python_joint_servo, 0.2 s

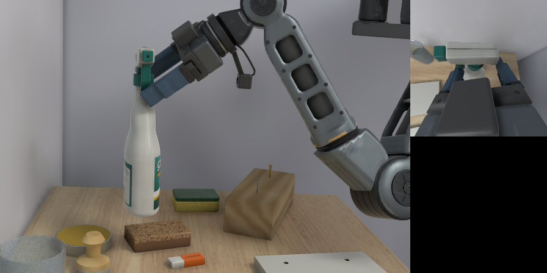R joints -83 30 36 125 -24 -94 -28, 707 429 292, 66 43 -62, 70 -65 29, 75. Torso joints 485. Camera 120 1110 410, 55 -80 -22, -81 -58 6
arm.servo_j([-1.449, 0.531, 0.637, 2.185, -0.426, -1.648, -0.483])
arm.gripper.move(0.075)
torso.move(0.485)

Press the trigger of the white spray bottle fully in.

arm.servo_j([-1.564, 0.524, 0.581, 2.176, -0.621, -1.652, -0.307])
arm.gripper.move(0.063)
